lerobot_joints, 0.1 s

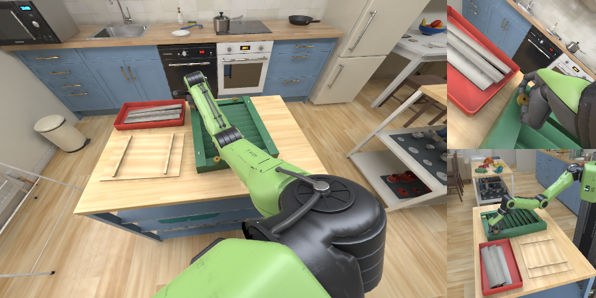R joints 55 11 57 -76 11, 734 -290 52, 0 0 -100, 95 -31 0, 5, tips 9 33 106, 26 62 108, 6 44 71, -10 41 65. Torso joints 642. Base. Head -35 52. Camera 111 -43 541, 51 -35 -79, -57 -82 0
{"j1.pos": 54.9, "j2.pos": 11.4, "j3.pos": 56.6, "j4.pos": -75.7, "j5.pos": 11.0, "grip.pos": 5, "thumb_x.pos": 8.5, "thumb_y.pos": 33.4, "thumb_z.pos": 106.5, "index_x.pos": 26.4, "index_y.pos": 62.2, "index_z.pos": 107.9, "middle_x.pos": 6.2, "middle_y.pos": 44.4, "middle_z.pos": 71.1, "ring_x.pos": -9.9, "ring_y.pos": 40.8, "ring_z.pos": 64.5, "t1.pos": 642.1, "forward.pos": 0.0, "left.pos": 0.0, "turn_left.pos": 0.0, "pan.pos": -34.9, "tilt.pos": 51.9}

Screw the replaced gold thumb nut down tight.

{"j1.pos": 55.1, "j2.pos": 11.3, "j3.pos": 56.1, "j4.pos": -75.4, "j5.pos": 11.0, "grip.pos": 0, "thumb_x.pos": 16.5, "thumb_y.pos": 35.5, "thumb_z.pos": 104.5, "index_x.pos": 20.4, "index_y.pos": 59.1, "index_z.pos": 105.9, "middle_x.pos": 6.2, "middle_y.pos": 44.4, "middle_z.pos": 70.4, "ring_x.pos": -9.9, "ring_y.pos": 40.8, "ring_z.pos": 63.7, "t1.pos": 642.1, "forward.pos": 0.1, "left.pos": 0.0, "turn_left.pos": 0.0, "pan.pos": -34.8, "tilt.pos": 51.9}
